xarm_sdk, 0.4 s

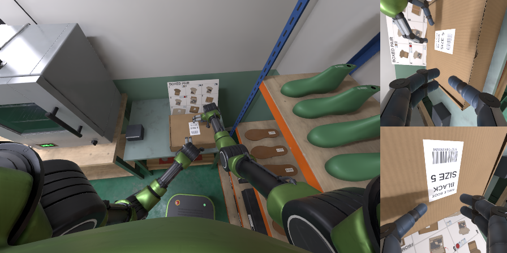R 679 -13 954, 18 55 -82, -29 82 48, 54, tips 0 -36 145, 12 35 146, -12 35 147. L 481 45 999, 81 14 -57, -56 -10 -82, 14, tips 0 16 146, 12 -15 146, -12 -15 147. Base. Camera 102 5 1816, 52 4 -85, 7 -100 0
right.set_servo_cartesian([679.4, -13.1, 953.6, 149.4, 17.9, -170.6])
right.set_gripper_position(364)
right.move_thumb(0.0, -36.2, 145.5)
right.move_index(11.5, 34.9, 146.4)
right.move_middle(-11.5, 35.0, 146.6)
left.set_servo_cartesian([480.8, 44.7, 999.1, -125.0, 0.0, -80.3])
left.set_gripper_position(94)
left.move_thumb(0.0, 16.3, 145.5)
left.move_index(11.5, -14.8, 146.4)
left.move_middle(-11.5, -14.8, 146.8)
base.move(0.0, 0.0, 0.0)

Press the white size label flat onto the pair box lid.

right.set_servo_cartesian([687.5, -56.4, 946.6, 167.7, 19.0, -172.7])
right.set_gripper_position(365)
right.move_thumb(0.0, -36.7, 145.2)
right.move_index(11.5, 35.3, 146.3)
right.move_middle(-11.5, 35.2, 146.6)
left.set_servo_cartesian([481.1, 44.7, 999.0, -125.0, 0.1, -80.3])
left.set_gripper_position(93)
left.move_thumb(0.0, 16.2, 145.6)
left.move_index(11.5, -14.3, 146.6)
left.move_middle(-11.5, -14.9, 146.7)
base.move(0.1, 0.0, 0.0)
